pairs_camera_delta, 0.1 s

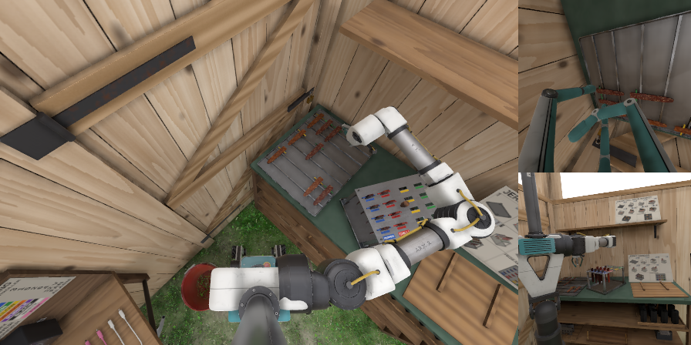R 420 -156 1010, 22 -6 97, -96 16 23, 52, tips 0 -27 199, -38 -22 122, -23 14 199. Base. Camera 1035, -1 -41 -91

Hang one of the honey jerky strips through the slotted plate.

position x=-21 y=-47 z=+45 rotation rx=+1.5 ry=+2.5 rz=+4.4 grip=+1 index index_x=+0 index_y=+0 index_z=+0 middle middle_x=+0 middle_y=+0 middle_z=+0 | base forward=+0 left=+0 turn_left=+0.0
